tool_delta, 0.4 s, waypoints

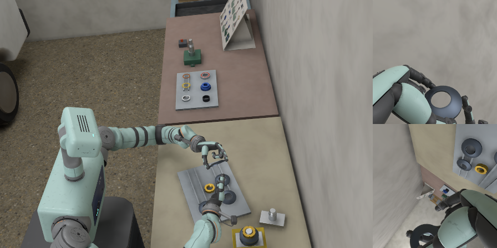R -9 1133 985, 27 -66 70, 3 74 68, 53, tips 13 -6 105, 13 84 105, 5 37 62. L -27 1108 1030, 15 16 -98, -92 39 -7, 38, tips 13 -7 104, 12 -78 106, 5 -37 53. Base. Camera 1383, -8 66 75, 99 12 0

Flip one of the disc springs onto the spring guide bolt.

R499500500500500500501t500499500i500500500m500500500 L506494505502504502485t499491500i501511501m500500500 B500500500
